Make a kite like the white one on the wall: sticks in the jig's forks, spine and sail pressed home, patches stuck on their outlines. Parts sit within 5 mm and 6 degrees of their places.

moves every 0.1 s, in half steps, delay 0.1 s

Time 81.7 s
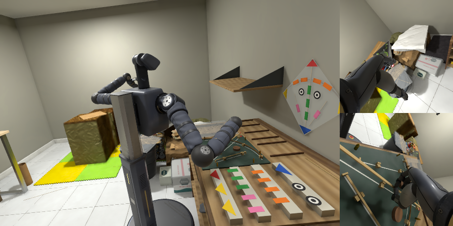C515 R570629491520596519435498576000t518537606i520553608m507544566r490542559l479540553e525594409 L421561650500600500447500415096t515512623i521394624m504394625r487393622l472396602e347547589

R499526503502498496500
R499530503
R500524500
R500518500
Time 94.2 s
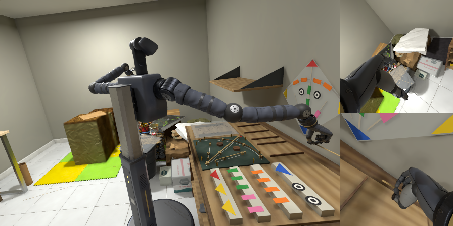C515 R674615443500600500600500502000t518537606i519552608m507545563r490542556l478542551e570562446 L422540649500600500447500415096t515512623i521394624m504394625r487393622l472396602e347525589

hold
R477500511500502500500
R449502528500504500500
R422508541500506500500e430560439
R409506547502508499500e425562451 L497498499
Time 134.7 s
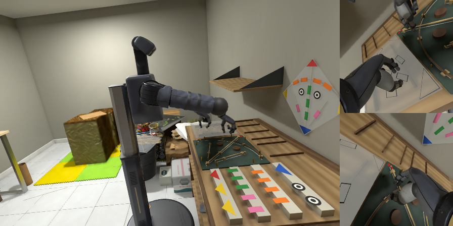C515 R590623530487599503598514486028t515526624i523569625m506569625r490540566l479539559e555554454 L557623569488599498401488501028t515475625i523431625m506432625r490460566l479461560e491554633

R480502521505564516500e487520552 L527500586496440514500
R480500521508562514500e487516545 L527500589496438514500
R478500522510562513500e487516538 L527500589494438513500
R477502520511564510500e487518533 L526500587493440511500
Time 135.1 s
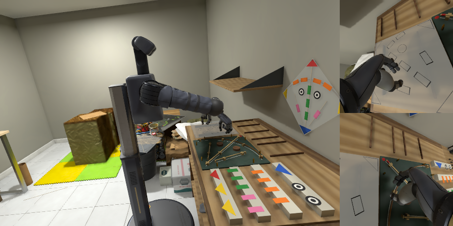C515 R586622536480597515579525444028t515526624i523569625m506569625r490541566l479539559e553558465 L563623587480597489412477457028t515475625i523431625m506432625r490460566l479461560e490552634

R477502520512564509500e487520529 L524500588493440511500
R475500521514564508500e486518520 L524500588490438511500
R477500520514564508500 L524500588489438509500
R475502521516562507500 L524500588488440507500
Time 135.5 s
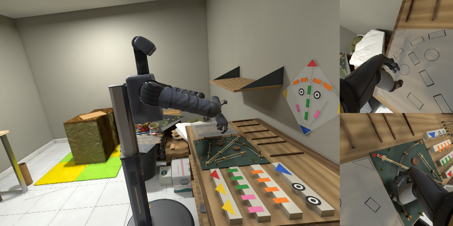C515 R580622542486593535538538415028t515526624i523569625m506569625r490540566l479539559e549563472 L569623608482594471447465423028t515475625i523431625m506432625r490460566l479461560e491551634

R478508518514556504500e491520508 L522500589487440505500
R483520515511544503500e493514504 L521500587489440504500
R487524510506528503500e498504504 L520506577490446503500
R493516504503514501500 L515520554492460502500
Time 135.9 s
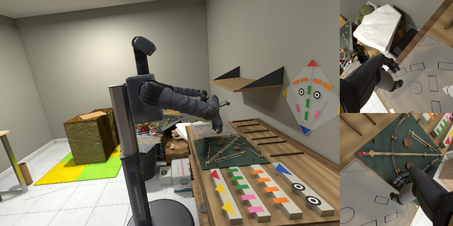C515 R577624545498589545506546411028t515526624i523569625m506569625r490540566l479539559e548566473 L573623624492590458482457412028t515475625i523431625m506432625r490460566l479461560e493552633

L508526533497476502500
L503516512
L499502503500498500500
hold
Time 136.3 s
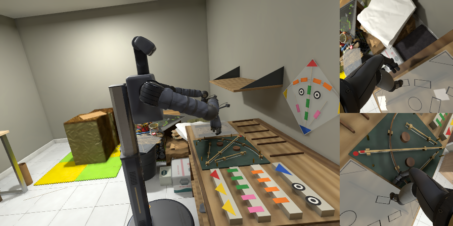C515 R576626546500588547500547412028t515526624i523569625m506569625r490541566l479539559e548566473 L576626632500588453500453412028t515475625i523431625m506432625r490460566l479461560e497554630

hold
L500500500
L500502500
R501512502e502494503 L500512500
R501524502e503492505 L500524500
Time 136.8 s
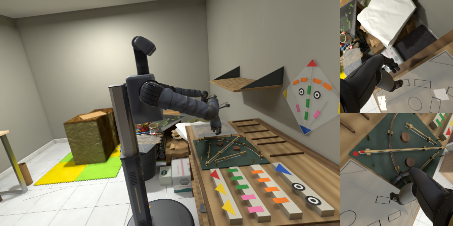C515 R576626546500588547500547412028t515526624i523569625m506569625r490541566l479539559e548566473 L576626632500588453500453412028t515475625i523431625m506432625r490460566l479461560e497554630

R501528502e500498507 L500532500
R501526502 L502532499
R500518504 L502528499
R500508507 L501522497
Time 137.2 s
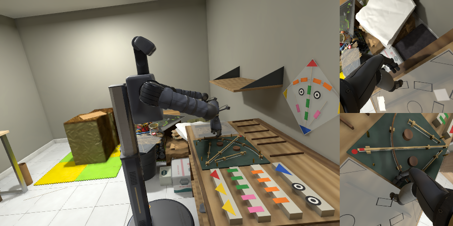C515 R576632547500589546500546411028t515526624i523569625m506569625r490541566l479539559e547566475 L576633632500588453500453412028t515475625i523431625m506432625r490460566l479461560e498557628

R499502519 L499512498
R497500530
R498504524
R499510510
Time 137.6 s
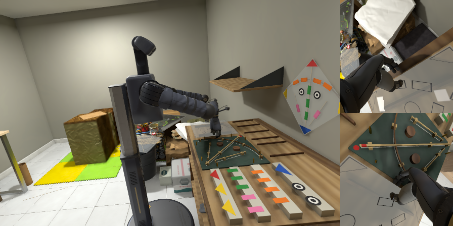C515 R576633550500588547500547412028t515526624i523569625m506569625r490541566l479539559e546565479 L576635631500588453500453412028t515475625i523431625m506432625r490460566l479461560e498558627

R500512500 L501498497
R500508500 L500498493
R500506504 L499498487
R500506512 L500500484
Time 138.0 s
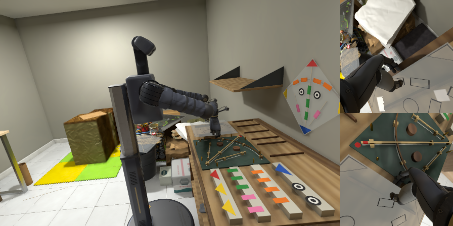C515 R576634552500589546500546411027t515526624i523569625m506567624r490541566l479539559e545566481 L576635631500588453500453412028t515475625i523431625m506432625r490460566l479461560e498558628

R500506516m500502501 L502502483
R499506519m500501501 L502502483
R498506517m500500501 L501502490
R499508510503500501500m500499501
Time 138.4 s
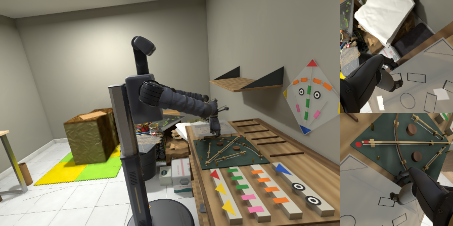C515 R576635554500589546500546411028t515526624i523569625m506569625r490541566l479539559e543565485 L576635627500588453500453412029t515475625i523431625m506432625r490460566l479461560e498558627

hold
R499498498m500499500
hold
Rm500500499
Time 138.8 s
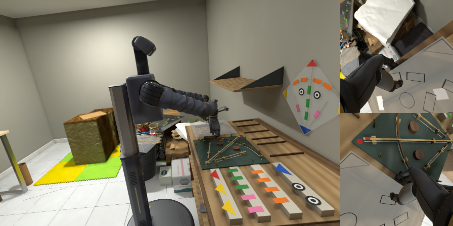C515 R576635555500589547500547411028t515526624i523569625m506568626r490541566l479539559e543565485 L576635627500588453500453412029t515475625i523431625m506432625r490460566l479461560e498558628

hold
R501498502
hold
hold
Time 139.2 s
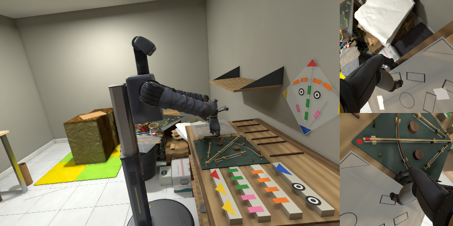C515 R576635555500589547500547411028t515526624i523569625m506568625r490541566l479539559e543565485 L576635627500588453500453412029t515475625i523431625m506432625r490460566l479461560e498558628

hold
Rt500504500i500496500m500496500 Lt500493500i500504500m500505500
hold
Rt500504500i500496500m500496500 Li500504500m500505500
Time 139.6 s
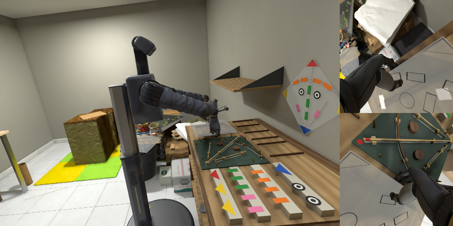C515 R576635555500588547500547412024t515527624i523567625m506567625r490541566l479539559e543565485 L576635627500588453500453412024t515472625i523433625m506434625r490460566l479461560e498558627

Rt500504500i500501500m500495500 Lt500494499i500499500m500505500
Rt500504500 Lt500493499m500505500
Rt500504500m500495500 Lm500505500
Rt500505500m500495500 Lt500494500m500500499
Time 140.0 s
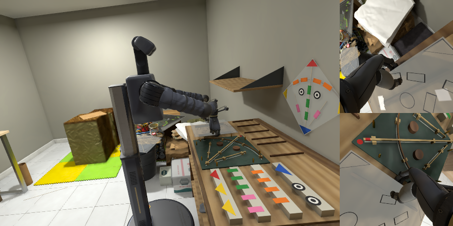C515 R576635555500588547500547412018t515531625i524568625m506561625r490541566l479539559e543565485 L576635627500588453500453412018t515468625i524431626m506439626r490460566l479461560e498558627

Rt500505500m500501500 Lt500496499i500503500m500503499
Rm500499500 Lt500495498i500503499m500504498r500500498l500500498
Rt500505498i500497499m500497498r500500499l500500499 Lr500500497
Rr500500497l500500498 Ll501500497
Rl501500497 Lr500500497
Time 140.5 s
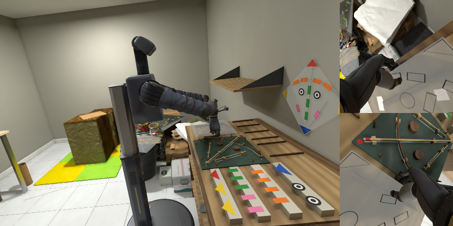C515 R576635555500588547500547412017t515533625i524568625m506561626r490540565l479539559e543565485 L576635627500588453500453412017t515467624i524432625m506439626r490460564l478461558e498558627

Rr500500497
Lr500499498l500499498
Rr500501498l500501499
hold
hold
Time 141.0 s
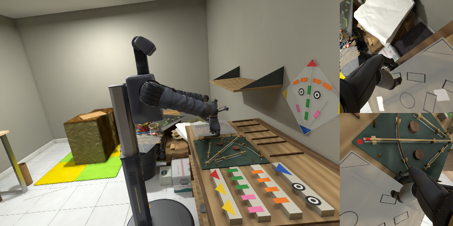C515 R576635555500588547500547412016t515533624i524568625m506561625r490541561l479540556e543565485 L576635627500588452500452412016t515467624i524432625m506439626r490459561l479460555e498558628

hold
R499498498 L500498500
R499492498 L500492500
R500484500 L500484500
R500478500 L500478500
R500476500 L499474498
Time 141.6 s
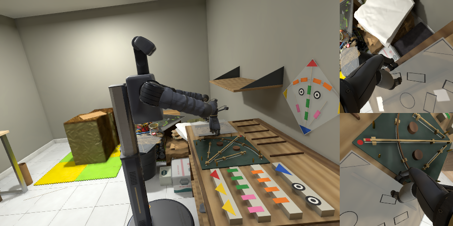C515 R576633555500588547500547412016t515533624i524567625m506560625r490541561l479540556e544565484 L576634627500588452500452412016t515467624i524432625m506439625r490459561l479460555e498557628

R499472498 L501472497
R499474498 L502476499
R500484500 L500486500
hold
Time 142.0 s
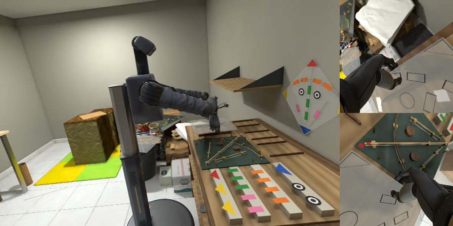C515 R576628555500588547500547412016t515533624i524567625m506560625r490541561l479540556e545563483 L576628627500588453500453412016t515467624i524432625m506439625r490459561l479460555e497555629

hold
hold
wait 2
R498502501
hold
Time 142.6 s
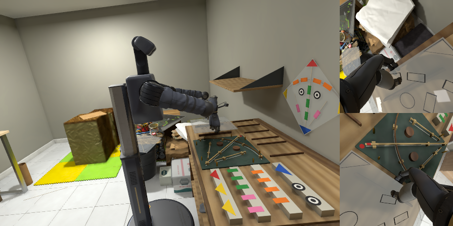C515 R576627555500588547500547412016t515533624i524567625m506560625r490541561l479540556e545563483 L576628627500588452500452412016t515467624i524432625m506439625r490459561l479460555e497555629

hold
hold
R499484479e515490475 L501484481
R500472456e528484449 L500470461e499484505
R502478429e531490422 L499474431
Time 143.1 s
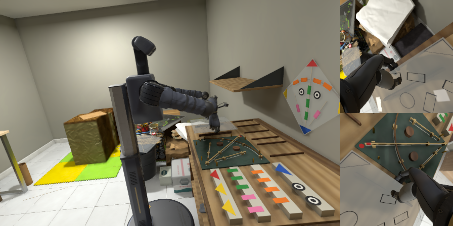C515 R576627554500588547500547412016t515533624i524568625m506561625r490541561l479540556e546562481 L576627626500588452500452412016t515467624i524432625m506439625r490459561l479460555e497555630

R502492408e524502407 L500490409
R503500398498498501500e517508399 L501498400
R503500398e511504401 L501500400
R502500401 L500502402
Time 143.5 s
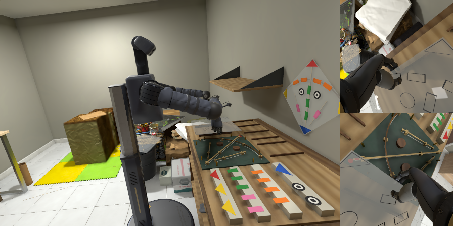C515 R576624536500588547501547412016t515533624i524567625m506560625r490541561l479540556e552562462 L576624608500588453500453412016t515467624i524432625m506440625r490459561l479460555e499554628

R500500402 L499500403
R500500402 L498498402
R501500400 L499498401
R501500400e486486409 L501500400e538510462
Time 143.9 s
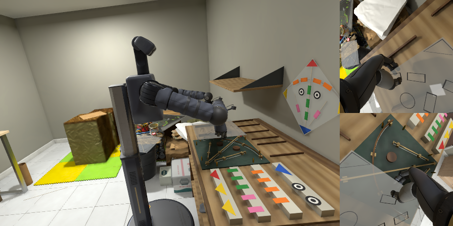C515 R576624513500588547501547412016t515533624i524567625m506560625r490541561l479540556e550563436 L576624585500588453501453412016t515467624i524432625m506440625r490459561l479460555e506559621

R502500401 L501500400e540508458
R502498401 L500500402502498499500e538512454
R500500402 L500500402e538516450
R500500402 L499500401e539514444
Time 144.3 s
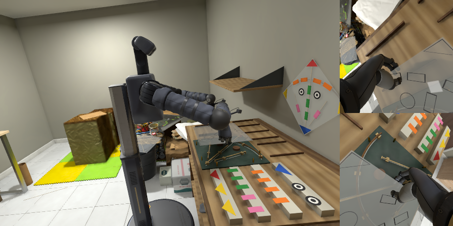C515 R577624494500588547501547412016t515533624i524567625m506560625r490541561l479540556e547560421 L576624566501588453501453412016t515467624i524432625m506440625r490459561l479460555e512560614

R500500402 L499500401e539512440
R500500402 L499500401e537512437
R501502407 L500502405e534510436
R500510426497498499500 L500512426
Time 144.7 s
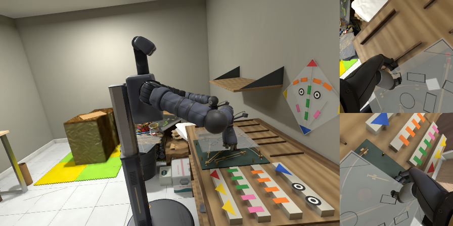C515 R577624470499588547501547412016t515533624i524567625m506560625r490541561l479540556e536555401 L576624542501588453501453412016t515467624i524432625m506439625r490459561l479460555e522564599

R501518451 L500520449
R500516477 L497516476
R500506496498500501500 L499506494
hold
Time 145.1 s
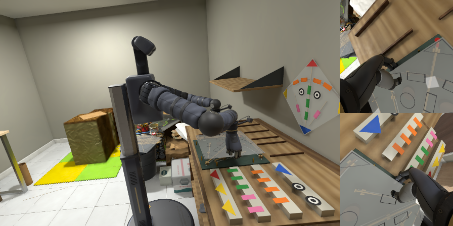C515 R577627461499588547502547412016t515533624i524567625m506560625r490541561l479540556e533554397 L576627533501588453501453412016t515467624i524432625m506439625r490459561l479460555e523566593

hold
R500500500
hold
R501506502 L501504502
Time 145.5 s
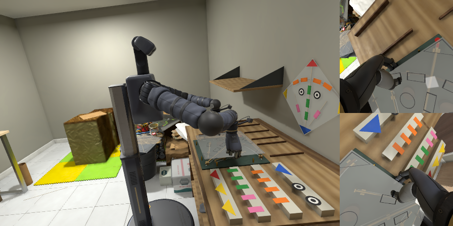C515 R577627461499588547502547412016t515533624i524568625m506561625r490541561l479540556e533554397 L576627533501588453501453412016t515467624i524432625m506439625r490459561l479460555e523566593

R499516505 L503514505
R499522505 L501522506
R499520503497502499500 L499520503
R500516500 L500516500
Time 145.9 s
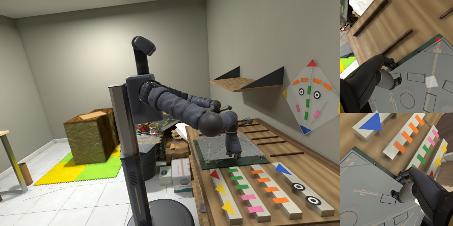C515 R577629462499588547502547412016t515533624i524568625m506561625r490541561l479540556e533555398 L576629534501588453501453412016t515467624i524432625m506439625r490459561l479460555e523567593

R500514500 L500514500
R498514501 L500512500
R498514501 L500512500
R500510500 L500508500
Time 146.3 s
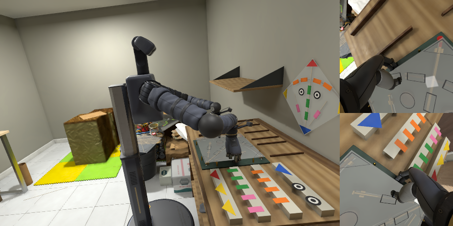C515 R577633462500589547501547412016t515533624i524568625m506561625r490541561l479540556e533557399 L576633534501588453501453412016t515467624i524432625m506439625r490459561l479460555e522568592

L500504500
hold
hold
hold
R500500500500500500500t500503499i500498500m500498499 Lt501498499m500502499
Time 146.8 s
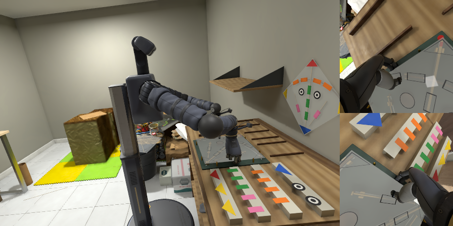C515 R577634462500589547501547411016t515533624i524568625m506561625r490541561l479540556e533557399 L576634534501588453501453412016t515467624i524432625m506439625r490459561l479460555e522569592

Rt500498500i500500501m500503500r499500502l500500501 Lt500503500i499500500m500497500r500500502l500500502
Rt500492500i500502500m500508500l500499503 Lt500508501i500498501m500492500r500501504l500500503
Rt500491500i500503500m500509500l500499504 Lt500510501m500491500r500501505
Rt500491500m500507500r500500502 Lt500509500i500498500m500493500r500501503
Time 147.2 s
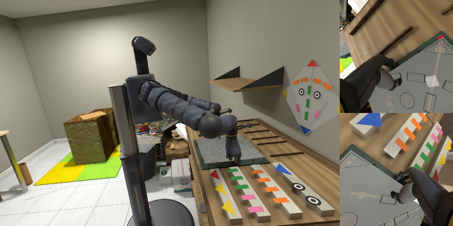C515 R577634462500588547501547412026t515527624i524568625m506567625r490541563l479539558e533557399 L576634534501588453501453412026t515473625i523432625m506433625r490460564l478460558e522569592

Rt500496500i500503500r500500502 Lt500504500i500497500r500500502l500500501
Ri500504500
Rr500499501
Ri500504501r500499501 Li501497500l500501501
hold
Rr500500501
Ll501500500
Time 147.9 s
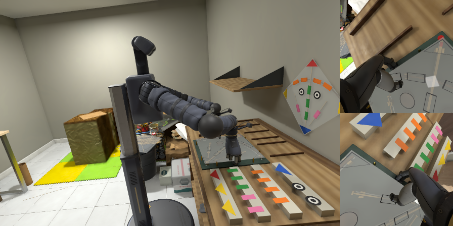C515 R577634462500589547501546411032t515523624i523570625m506570625r490540566l478539560e533557399 L576634534501588453501453412032t515477625i524430625m506430625r490460566l479461559e522568592

Ri501504501 Li500497501
hold
R499502494 L500500507
R500502484 L498502517
R500492477 L500490523
R500472477i501505501 L500470523
R502454483i500502500 L502452515i500499500
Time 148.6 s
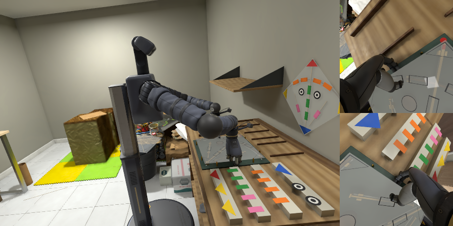C515 R577633459500589546501546411033t515523624i524571626m506570625r490540566l478539560e532556397 L576633537501588453501453412033t515477625i524429626m506429625r490460566l479461559e521568594

R500444493i500498499 L500446507i500502500e506472515
R500454500i499497499 L498458501
L500478500
R500496500i500499500
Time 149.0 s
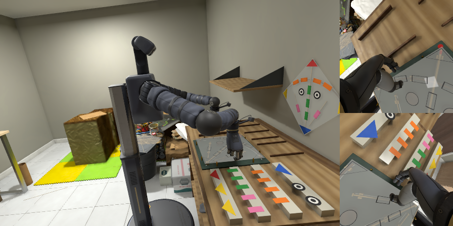C515 R577623457500589547501547411033t515523624i524572625m506570625r490540566l478539560e531552394 L576623539501588453501453412033t515477625i524429626m506429625r490460566l479461559e522563598

hold
hold
R502500515500472500500t500507500i500493500m500495500 L485494523503500501500
R503500528500444500500t500509500i500491500 L473486548507498500500
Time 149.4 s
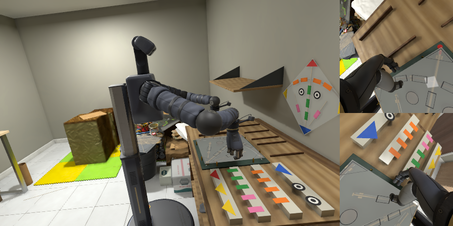C515 R577623457499589547503547412032t515523624i524570625m506570625r490540566l478539560e531552394 L576622539501588453501453412033t515477625i524429626m506429625r490460566l479461559e522563599

R504500539500426500500t500504500i500496500e519496517 L462480573510496501500
R503500545500418500500t500503500i500496500m500495500e524492521 L453478586513496502500
R505500548500414500500t500499500i499500500m499500500 L447476591514496501500
R504500546500412500500t501509498i499495499m500496499r500500499l500500499 L448474593514494501500e453474567
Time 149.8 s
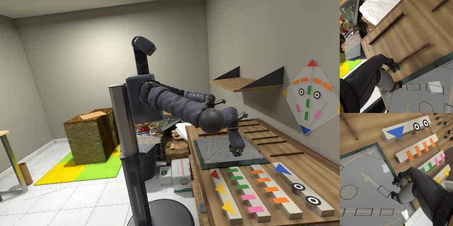C515 R577623464477588541543547423020t515529624i524564625m506565625r490540566l478539560e535551397 L569619553501591460503459409033t515477625i524429626m506429625r490460566l479461559e516561609

R502500547500412500500t500502500i500499500m500498500r501500500l501500500 L450474592514494501500e451470563
R502500547500412500500t501508498i500496499m500496499r500500499l501500499 L449476590515496503500
R501502548501412497500t502517494i499491497m499491496r500500497l501500498 L447476591515496503500
R499500549501412495500t500501500i500499500m500499500r499500500l500501500 L450476592515494503500
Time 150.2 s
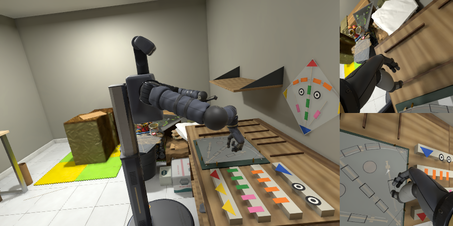C515 R577623474455588515583547471009t516536623i523560625m506561624r490540565l479539559e541551405 L556613575502596471507471405033t515477625i524429626m506429625r490460566l479461559e502554626

R496500549503412489500t500506498i500497499m500497499r500500499l500500499 L450476592515494503500
R495500547505414485500t498489504i501506502m501505503r500500502l500500501e514492515 L450474592515494503500
R494500545508416482500 L449474590513496502500e433464544
R495498542513416478500t499491503l500500501 L447476591514496504500e432464538
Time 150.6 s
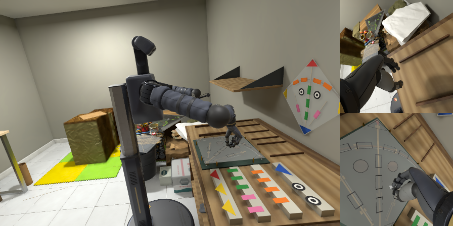C515 R577623483460591492589541522001t516541622i523557624m506558624r490540565l479539558e543551408 L547608593502598481511480403033t515477625i524429626m506429625r490460566l479461559e492550634

R492498542518416480500 L448476593515494503500e429468533
R493500539523418480500 L450476592515494503500e427468529
R494502536528420481500 L451476589515494503500
R494500534529420483500 L453476586514496504500
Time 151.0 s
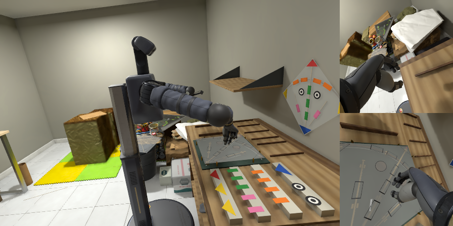C515 R576623492482597485563523574014t515532624i524561625m507561625r490540566l479539559e543550408 L536603614501600491515491402033t515477625i524429626m506429625r490460566l479461559e477543641

R497502530530426484500 L462480566511496503500
R498504529530434487500 L473486548508496502500
R501516521524448490500 L485492530
R501532513515466494500
